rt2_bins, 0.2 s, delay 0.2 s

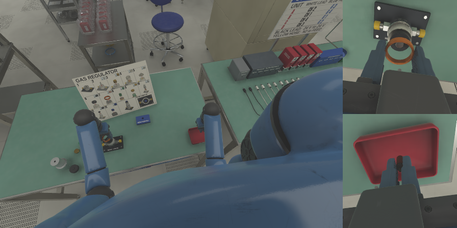R 342 -329 71, 0 0 -100, -17 -99 0, 11. L 487 194 121, 0 0 -100, -17 -99 0, 43. Base. Camera 91 -25 882, 45 -19 -87, -39 -92 0

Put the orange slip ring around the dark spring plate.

0 128 128 128 128 128 128 255 128 128 117 128 128 128 165 128 128 128
